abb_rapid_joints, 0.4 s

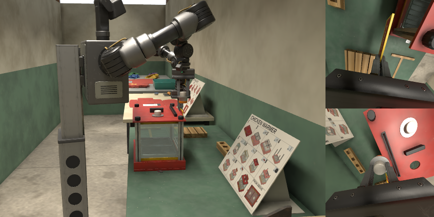R joints 119 11 -105 117 -69 22 129, 430 -71 344, 1 0 -100, -92 40 -1, 33. L joints 102 23 -116 103 -67 6 -114, 515 180 202, 0 0 -100, -97 22 0, 3. Torso joints 765. Base. Camera -134 -1461 566, 31 93 -20, 95 -31 0
T_ROB_R: MoveAbsJ [119.5,11.0,-104.5,116.6,-69.4,21.8,129.5], vmax, fine, tool0;
T_ROB_R: g_MoveTo 32.6;
T_ROB_L: MoveAbsJ [102.3,22.7,-115.8,103.0,-67.2,6.2,-113.8], vmax, fine, tool0;
T_ROB_L: g_MoveTo 3.0;
Set_torso [765.1];
Set_base [0.0,0.0,0.0];

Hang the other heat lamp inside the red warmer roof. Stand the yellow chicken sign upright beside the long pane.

T_ROB_R: MoveAbsJ [121.0,-0.6,-98.2,117.0,-67.7,23.5,137.8], vmax, fine, tool0;
T_ROB_R: g_MoveTo 0.0;
T_ROB_L: MoveAbsJ [102.3,22.7,-115.8,102.9,-67.2,6.3,-113.9], vmax, fine, tool0;
T_ROB_L: g_MoveTo 0.5;
